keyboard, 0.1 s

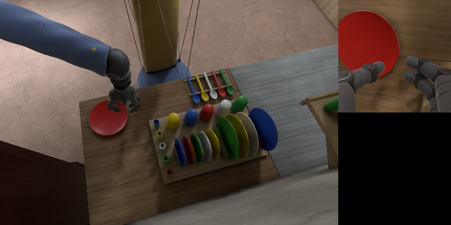R -204 826 376, -13 99 -5, 96 14 26, 38, tips 0 -31 176, 15 30 178, -15 30 178. Base. Camera 927, 1 92 39, 100 -1 0

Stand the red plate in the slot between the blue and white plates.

> a6 f7 w1
